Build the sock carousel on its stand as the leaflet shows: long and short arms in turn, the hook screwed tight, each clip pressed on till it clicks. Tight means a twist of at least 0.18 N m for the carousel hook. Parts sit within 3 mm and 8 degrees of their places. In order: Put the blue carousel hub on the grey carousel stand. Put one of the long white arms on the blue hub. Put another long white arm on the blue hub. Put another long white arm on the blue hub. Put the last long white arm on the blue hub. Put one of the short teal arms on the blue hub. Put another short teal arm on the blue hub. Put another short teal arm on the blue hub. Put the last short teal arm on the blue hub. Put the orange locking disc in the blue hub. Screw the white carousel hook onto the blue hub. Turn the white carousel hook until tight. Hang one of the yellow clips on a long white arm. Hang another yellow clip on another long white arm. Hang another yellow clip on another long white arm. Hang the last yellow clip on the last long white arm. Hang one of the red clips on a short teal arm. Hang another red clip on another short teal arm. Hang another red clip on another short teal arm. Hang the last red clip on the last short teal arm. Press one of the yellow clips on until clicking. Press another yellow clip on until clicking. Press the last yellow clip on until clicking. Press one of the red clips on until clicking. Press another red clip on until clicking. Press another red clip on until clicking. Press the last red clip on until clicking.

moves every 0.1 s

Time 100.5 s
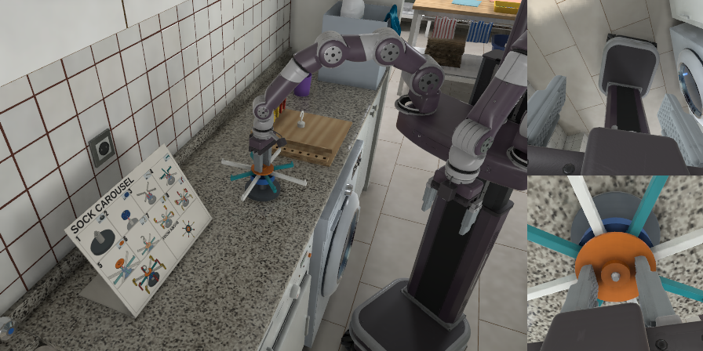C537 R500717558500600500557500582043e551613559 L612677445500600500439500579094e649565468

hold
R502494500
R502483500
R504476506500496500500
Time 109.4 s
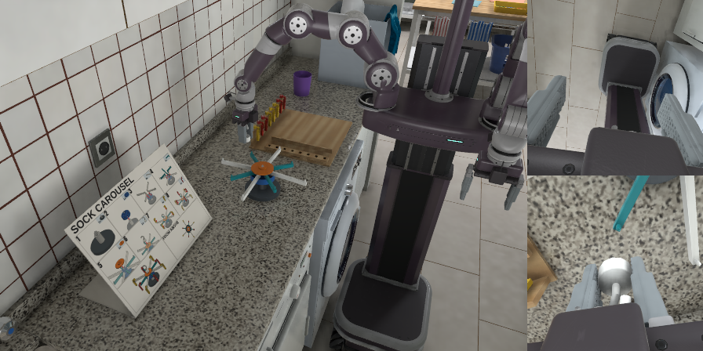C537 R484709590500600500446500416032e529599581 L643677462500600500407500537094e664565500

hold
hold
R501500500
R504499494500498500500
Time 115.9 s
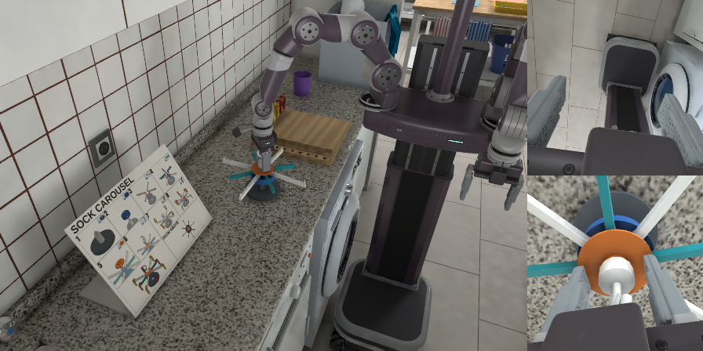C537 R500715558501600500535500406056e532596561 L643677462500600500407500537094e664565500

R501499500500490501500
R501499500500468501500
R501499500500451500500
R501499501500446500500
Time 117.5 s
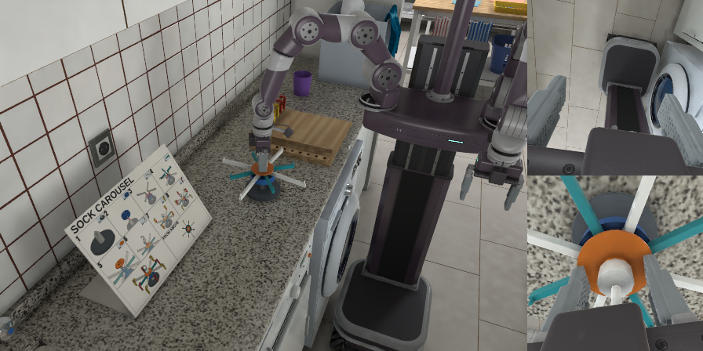C537 R499715557499600500485500599056e532596561 L643677462500600500407500537094e663565500

R501498500501446500500
R502498500501446500500
R502499501500446500500
R501499501500446500500
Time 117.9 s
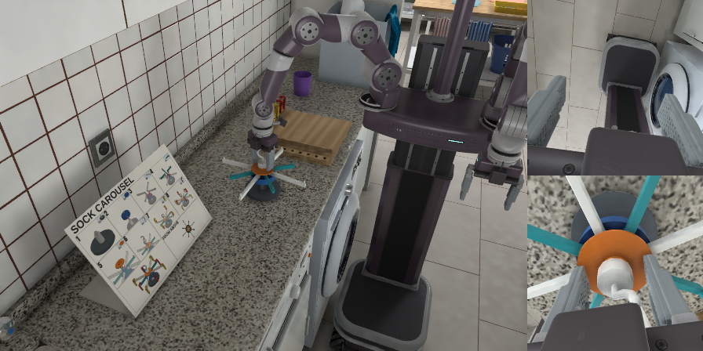C537 R499715557500600500417500555056e532596561 L643677462500600500407500537094e663565500

R501499500500446500500
R501499500500446500500
R501499501500446500500
R502498501500446500500
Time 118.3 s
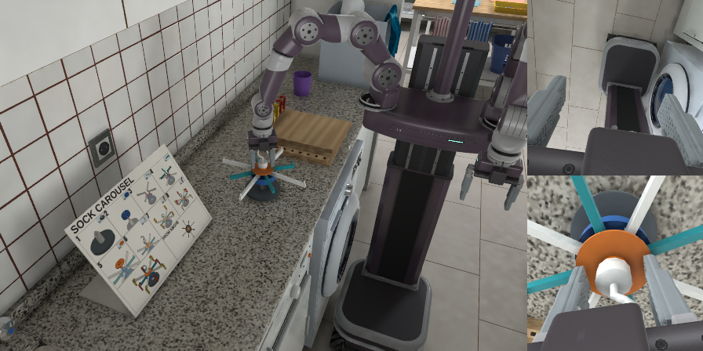C537 R499715557500600500403500475056e532597561 L643677462500600500407500537094e663565500

R502498501500446501500
R501499500500446501500
R501499500500446500500
R502499501500446500500
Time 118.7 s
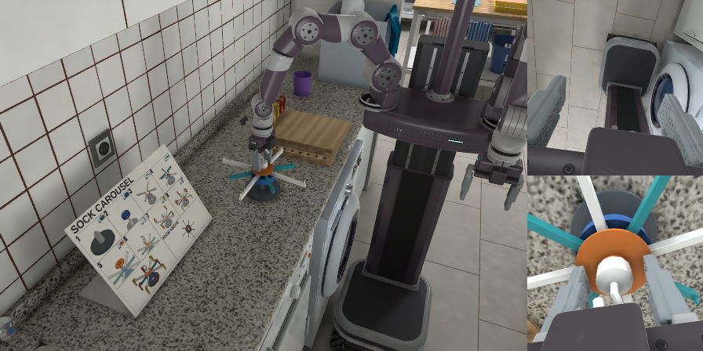C537 R499715557500600500453500412056e532597561 L643677462500600500407500537094e663565500

R501499501500457500500
R501499501500478500500
hold
R502498500
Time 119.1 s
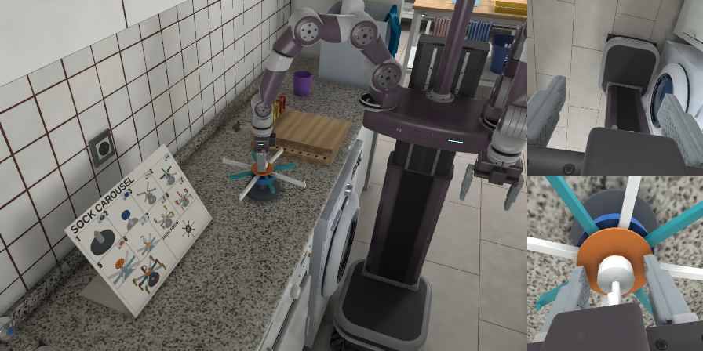C537 R499715558500600500492500400056e532597561 L643677462500600500407500537094e663565500

hold
R501499500500501501460
R501499501500500501460
R502499501500500500460
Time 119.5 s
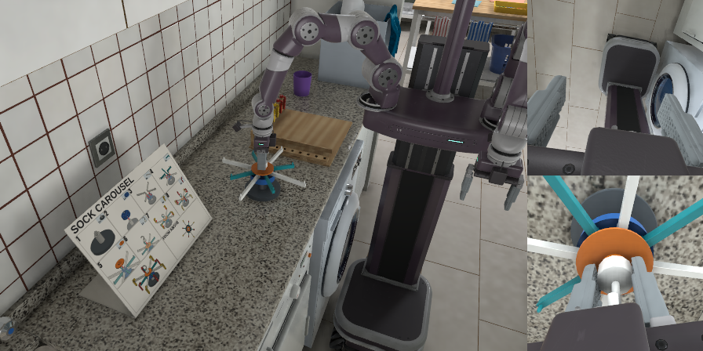C537 R499715557499600500492500400033e532596561 L643677462500600500407500537094e663565500

hold
hold
R502500501
hold
hold
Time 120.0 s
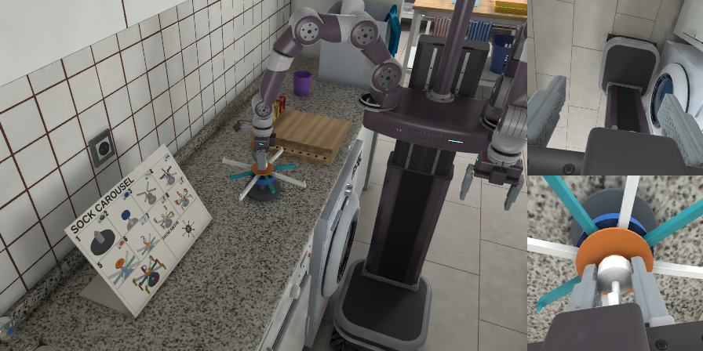C537 R499715557499600500491500400033e532596561 L643677462500600500407500537094e663565500

R502500501500510500500
R502500501500530500500
R502500500500545500500
R502500500500550500500
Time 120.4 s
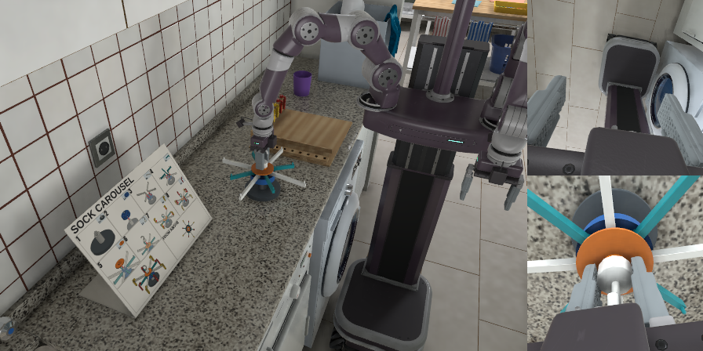C537 R499715558499600500453500412033e532596561 L643677462500600500407500537094e663565500

R502500500500551500500
R502500500500551500500
R501500499500551500500
R501500499499551500500
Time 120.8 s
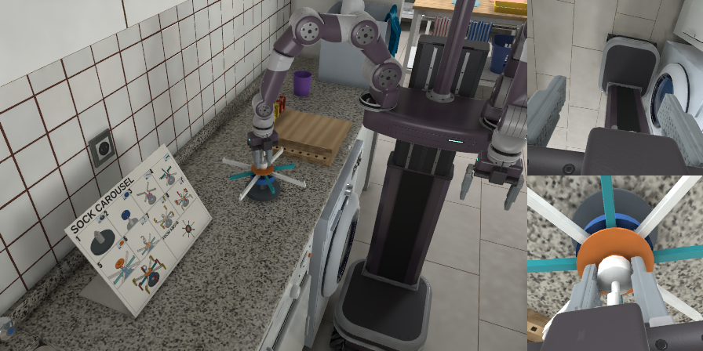C537 R499715558499600501405500470033e532596561 L643677462500600500407500537094e663565500

R501500499499552500500
R500500499499552500500
R500500499499551500500
R500500499499551500500
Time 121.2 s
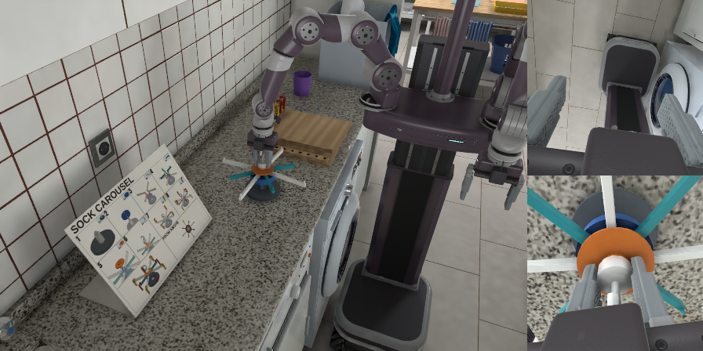C537 R500715558500600501411500546033e532597561 L643677462500600500407500537094e664565500

R499500499500551501500
R499500499500551501500
R499500499499551501500
R499500500499551501500
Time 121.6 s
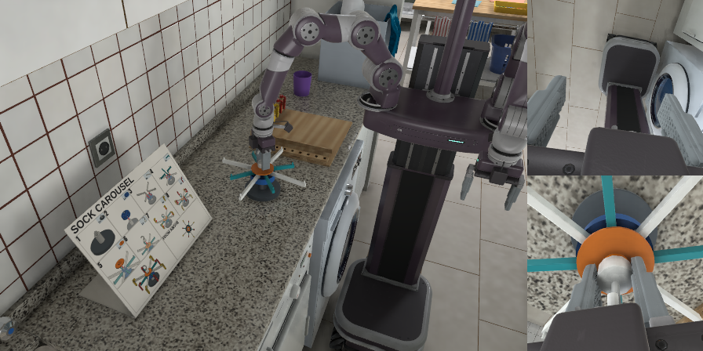C537 R500715558501600501469499595033e532597561 L644677462500600500407500537094e663565500

R498499500499551501500
R498500500500551501500
R498500500500551501500
R498500501500551502500
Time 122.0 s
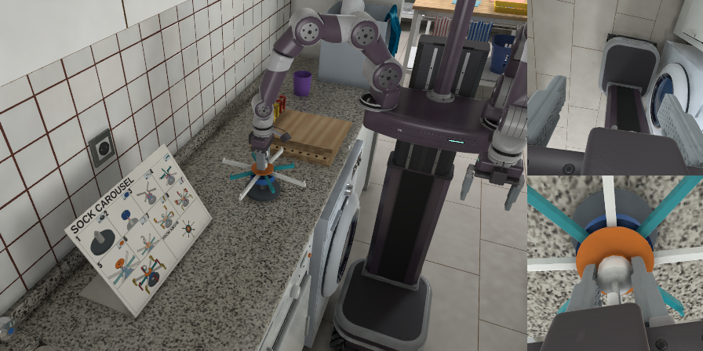C537 R500715557501600500544499590033e532597561 L644677462500600500407500537094e664565500

R499499501500552502500
R499500501500552501500
R499500502500551501500
R499500502501551501500
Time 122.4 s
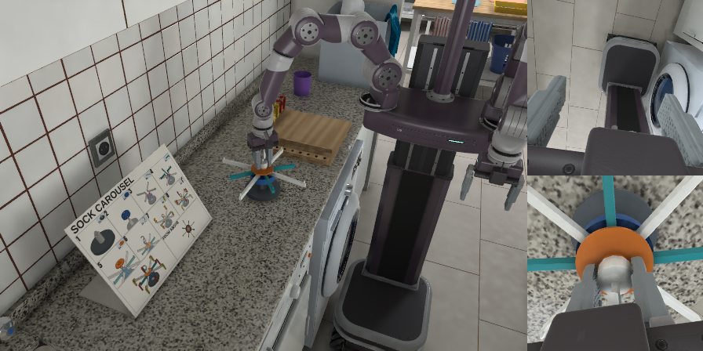C537 R500716557501600500595500532033e532597561 L643677462500600500407500537094e663565500

R499500502501551501500
R500499502501551501500
R500500502500551501500
R500500502500551501500
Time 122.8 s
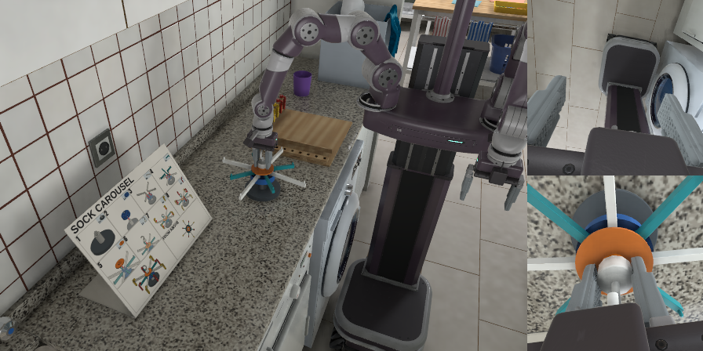C537 R499716557500600500590500457033e532597561 L643677462500600500407500537094e664565501

R501500502501551501500
R501500502501551500500
R501500502501542500500
R502500502501521500500
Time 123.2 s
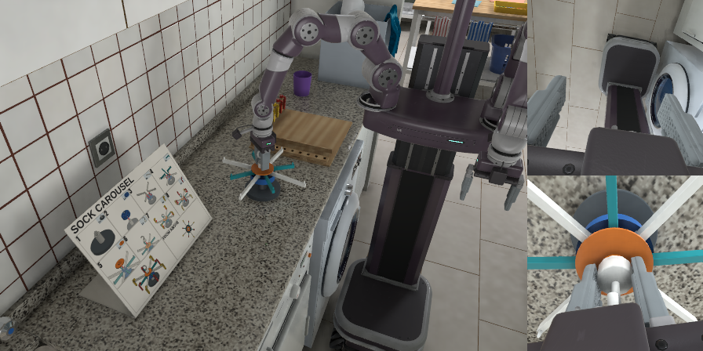C537 R499716557500600500539500408033e532597561 L643677462500600500407500537094e664565501

hold
hold
R501499501500500500500
hold
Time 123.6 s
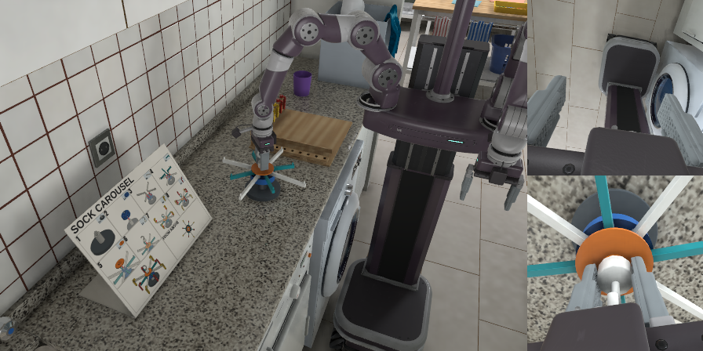C537 R499716557500600500534500406033e532597561 L643677462500600500407500537094e664565500

hold
hold
R501499501500500500523
hold
hold
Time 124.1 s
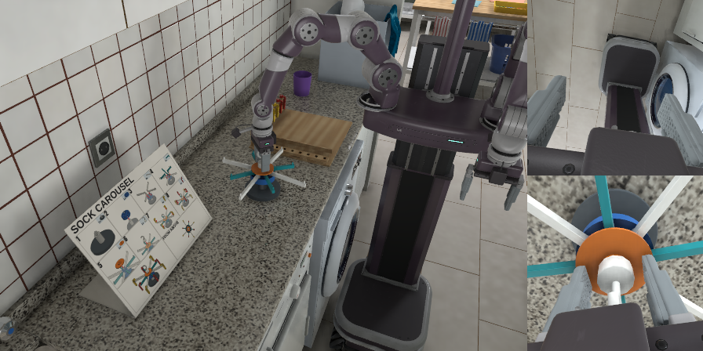C537 R499716557500600500534499406056e532597561 L643677462500600500407500537094e664565500

hold
R502499500500499501500
R502499500501483501500
R502499501501461500500
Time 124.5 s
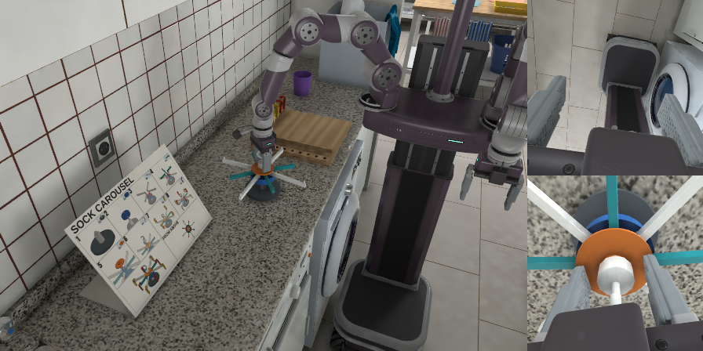C537 R499716557500600501552501414056e532597561 L643677462500600500407500537094e664565500

R502499501500449500500
R502499501500446500500
R502498501500446500500
R502498501500446500500
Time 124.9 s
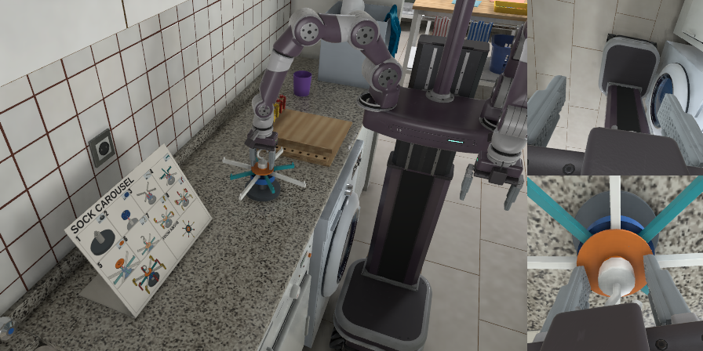C537 R499716557500600500598500480056e532597561 L643677462500600500407500537094e664565500

R502499501500446500500
R502499500500446500500
R501499500500446500500
R501499501500446499500
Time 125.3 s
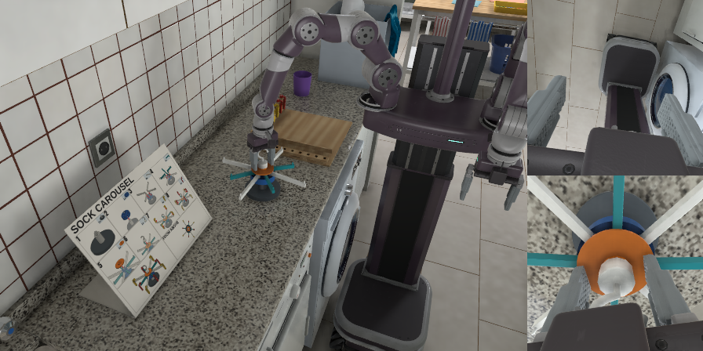C537 R499716557500600500581500559056e532597561 L643677462500600500407500537094e663565500

R502499501500446499500
R501498501500446500500
R501498500500446500500
R502499500500446500500
